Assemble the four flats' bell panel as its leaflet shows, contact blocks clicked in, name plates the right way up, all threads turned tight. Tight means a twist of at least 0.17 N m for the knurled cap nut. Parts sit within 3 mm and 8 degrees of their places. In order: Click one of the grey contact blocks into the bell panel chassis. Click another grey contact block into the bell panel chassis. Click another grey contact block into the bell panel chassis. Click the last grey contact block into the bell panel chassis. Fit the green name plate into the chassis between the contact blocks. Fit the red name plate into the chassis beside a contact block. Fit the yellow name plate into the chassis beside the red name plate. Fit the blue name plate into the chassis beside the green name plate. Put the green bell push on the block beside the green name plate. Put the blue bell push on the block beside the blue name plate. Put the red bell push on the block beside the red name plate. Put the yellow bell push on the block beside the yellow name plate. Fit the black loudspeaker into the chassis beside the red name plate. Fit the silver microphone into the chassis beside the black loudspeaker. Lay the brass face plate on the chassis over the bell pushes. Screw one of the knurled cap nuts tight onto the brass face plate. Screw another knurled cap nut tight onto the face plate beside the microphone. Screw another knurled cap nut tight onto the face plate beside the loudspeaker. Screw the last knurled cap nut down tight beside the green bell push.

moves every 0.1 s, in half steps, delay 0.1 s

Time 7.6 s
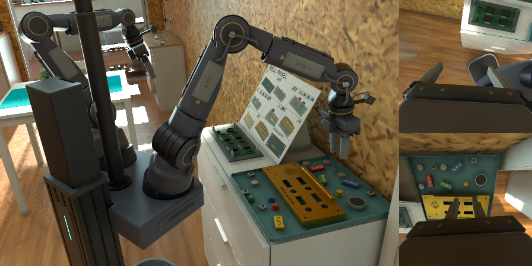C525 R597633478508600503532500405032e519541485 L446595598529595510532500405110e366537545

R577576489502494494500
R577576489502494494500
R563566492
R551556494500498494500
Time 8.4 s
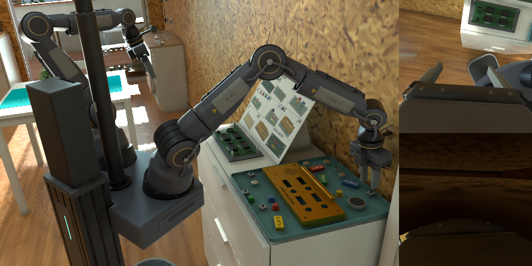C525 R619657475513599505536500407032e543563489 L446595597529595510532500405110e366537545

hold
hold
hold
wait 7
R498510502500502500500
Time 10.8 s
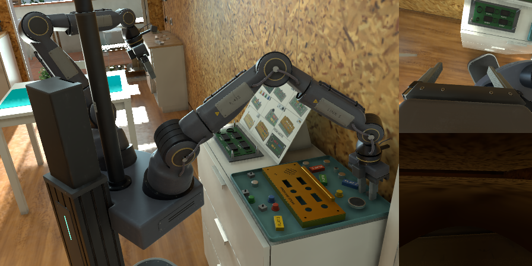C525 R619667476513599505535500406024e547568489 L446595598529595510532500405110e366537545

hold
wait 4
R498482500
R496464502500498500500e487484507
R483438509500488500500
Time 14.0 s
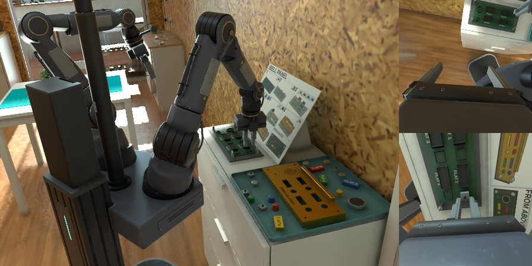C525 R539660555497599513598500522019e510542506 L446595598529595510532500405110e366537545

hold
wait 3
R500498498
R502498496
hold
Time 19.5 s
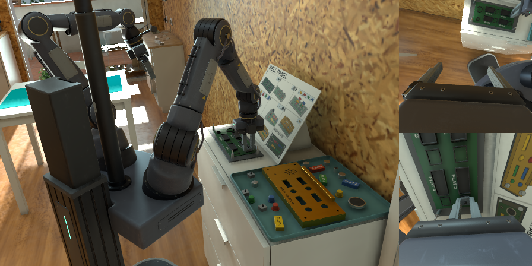C525 R538666557500600500597500523019e508547518 L446595598529595510532500405110e366537545

hold
R500496500500500500510
R500496500500500500508
hold
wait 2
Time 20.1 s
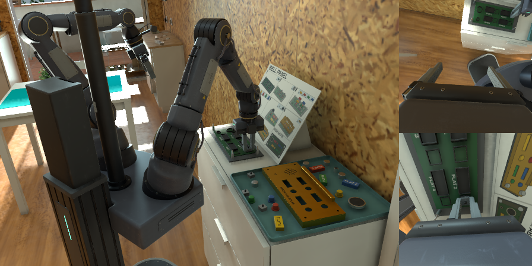C525 R538666557500600500597500523021e508547518 L446595598529595510532500405110e366537545

hold
hold
hold
hold
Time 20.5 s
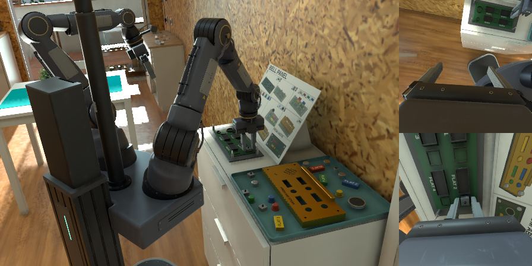C525 R539665558500600500597500523027e508546518 L446595598529595510532500405110e366537545

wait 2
R500484498
R498470494500500500505
R498454474500496500500
R494448447500490500500
R493456423500486500500
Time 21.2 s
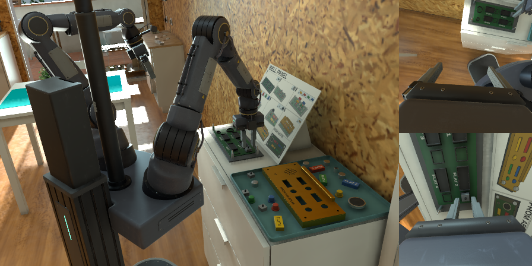C525 R538660556500600500597500524027e507544514 L446595598529595509532500405110e366537545

R491472405500486500500e490466421
R491488397500486500500e491474423
R489496397500486500500
R491502397500486500500
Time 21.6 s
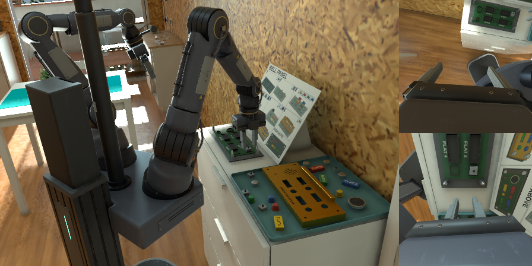C525 R537654535500600500594500535032e504536493 L446595598529595509532500405110e366537545

R491502401500488500500
R492506413498490500500
R493508433498490500500
R495512456
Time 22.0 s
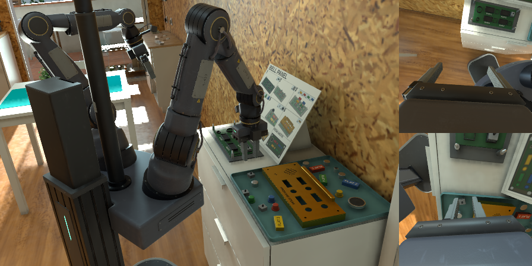C525 R535654519500600501591500542032e504534482 L446595598529595509532500405110e366537545

R498512478500496500500
R499508492
hold
hold
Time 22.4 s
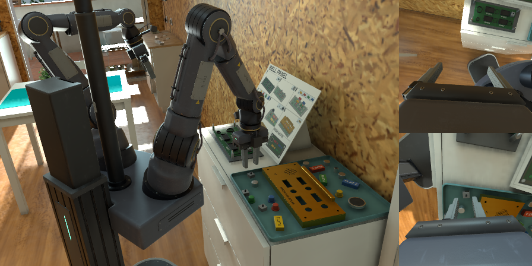C525 R535657513500600500589500545032e505534479 L446595598529595510532500405110e366537545

hold
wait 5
R502512500
R502524500
R502538500
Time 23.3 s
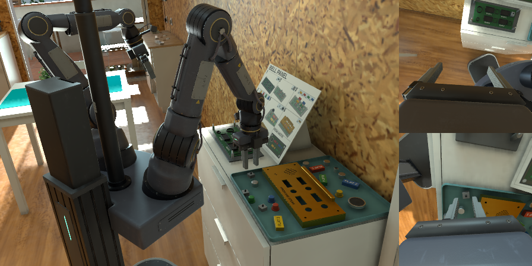C525 R535659513500600500589500545032e505534481 L446595598529595510532500405110e366537545

R502544498
R502538498
R500524498
hold
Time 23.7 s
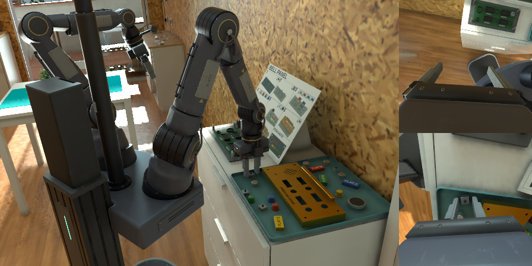C525 R536666513500600500589500545032e510537489 L446595598529595510532500405110e366537545

R498502500
hold
R498498500500500500468
hold
R500500498
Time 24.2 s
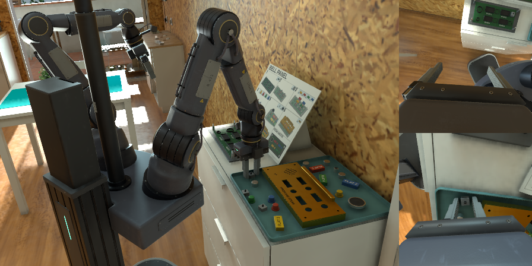C525 R535667513500600500589500545032e511538490 L446595598529595510532500405110e366537545

hold
hold
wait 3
R500486500500502500500
R498470504
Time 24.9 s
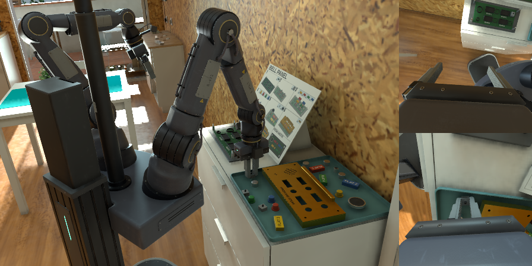C525 R536667513500600500589500545019e511538490 L446595598529595510532500405110e366537545

R494448522500506500500
R489440543500510500500
R483448571500512500500e465488510
R479466591500514500500
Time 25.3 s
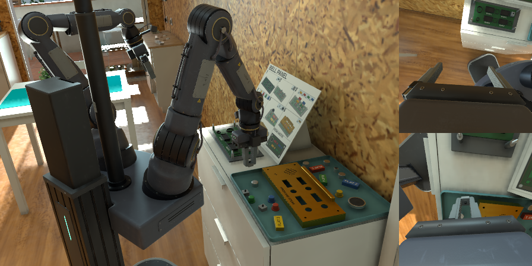C525 R534657519500600500592500540019e506535485 L446595598529595510532500405110e366537545

R477484601500514500500
R476496605500514500500
R477506599500512500500
R477514593502512500500
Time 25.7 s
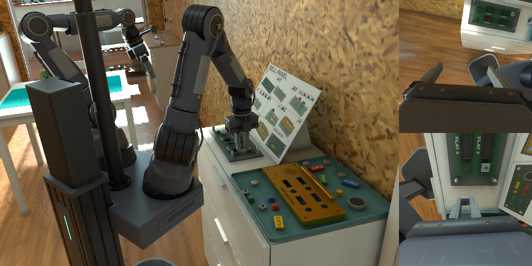C525 R530654540500600499595500531019e501535497 L446595598529595510532500405110e366537545

R483524575502512500500
R488532553502510500500
R494530528
R495524510502502500500
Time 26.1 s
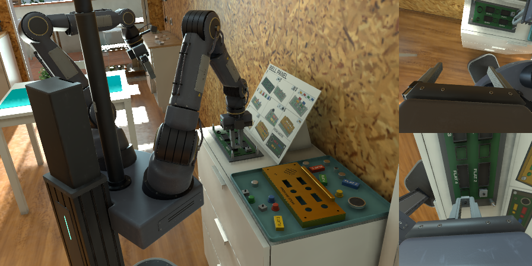C525 R527660554500600499597500524019e500540511 L446595598529595510532500405110e366537545

hold
R500504498
hold
hold
hold
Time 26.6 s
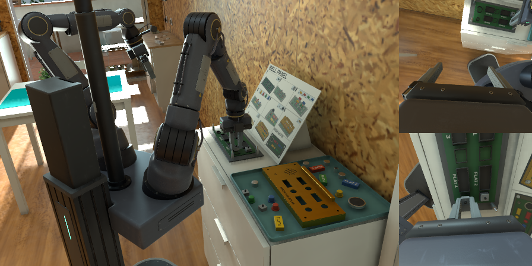C525 R526662555500600500597500523019e501541514 L446595598529595510532500405110e366537545

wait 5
R498508498
R498516496
R498516496
R500510498
R500510498
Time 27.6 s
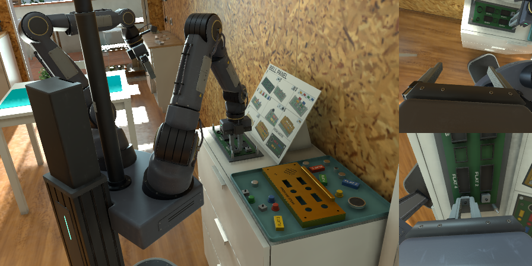C525 R526664555500600500597500523019e501543515 L446595598529595510532500405110e366537545

R500512498
R498512498
R498518498
hold
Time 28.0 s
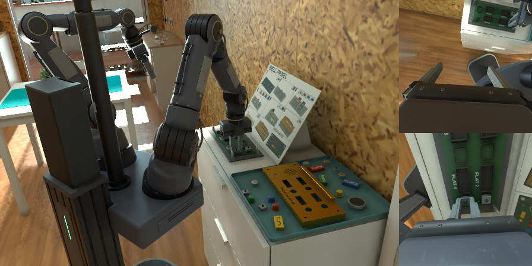C525 R526666555500600500597500523019e502543516 L446595598529595510532500405110e366537545

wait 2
R500510498
R500506498
R500500498
R500496498
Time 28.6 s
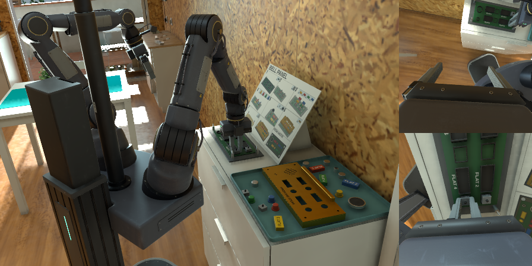C525 R526666555500600500597500523019e502543516 L446595598529595510532500405110e366537545

hold
hold
R500496498500500500510
R500496498500500500508
hold
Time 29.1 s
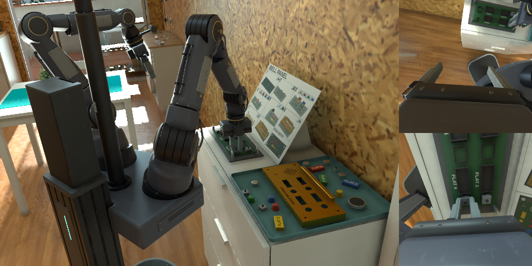C525 R526666555500600500597500523019e502543516 L446595598529595510532500405110e366537545

hold
hold
R498498500
hold
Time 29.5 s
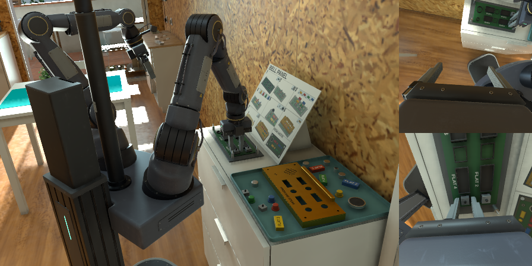C525 R526665554500600500597500523027e502543516 L446595598529595510532500405110e366537545

hold
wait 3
R500482498
R500464494500502500505
R504446472500514500500
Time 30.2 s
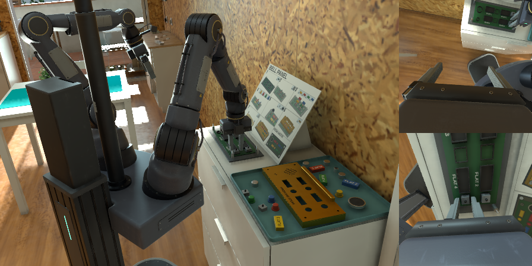C525 R526663555500600500597500523027e502542515 L446595598529595509532500405110e366537545

R506442442500528500500e477464436
R510458413500540500500
R512484395500546500500
R514498383500548500500
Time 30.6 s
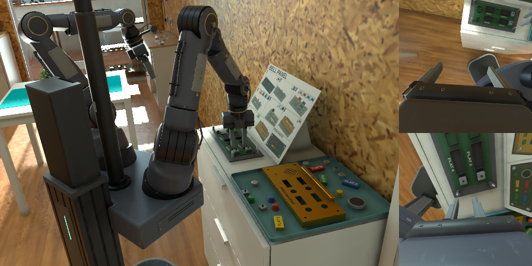C525 R528654542500600500600500502032e498536503 L446595598529595509532500405110e366537545

R515500381500548500500
R515500379500548500500
R515500379498550500500
R514498383498548500500
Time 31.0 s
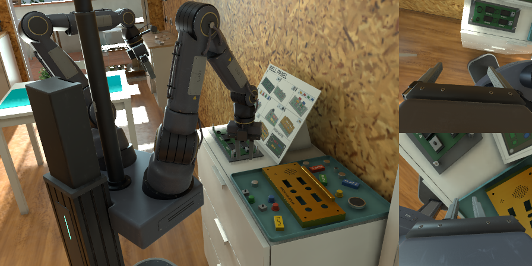C525 R531654517499600501595501468032e498532487 L446595598529595509532500405110e366537545

R512498387498546500500
R512498395498542500500
R509500408498536500500
R510500411498536500500e509544344
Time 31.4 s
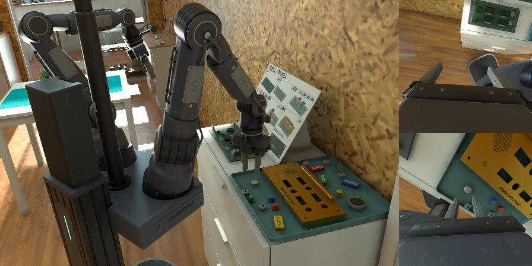C525 R534654495499600501580501440032e498532467 L446595598529595509532500405110e366537545

R513500401498540498500e487552351
R518500391498544498500e462544385
R515502401498540498500e457528431
R512506423498534500500e468512466
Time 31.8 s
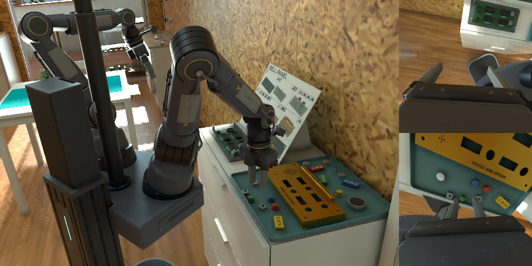C525 R536654475499600501560501420032e496542437 L446595597529595510532500405110e366537545

R507512452496522500500e490498495
R506514476496512498500e505494510
Re505494510
hold
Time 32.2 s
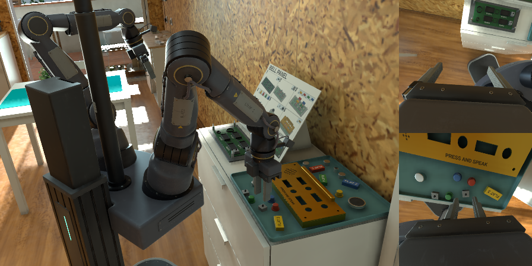C525 R537657467500600500548500412032e493543433 L446595597529595510532500405110e366537545

R500498498500500500500
hold
hold
hold
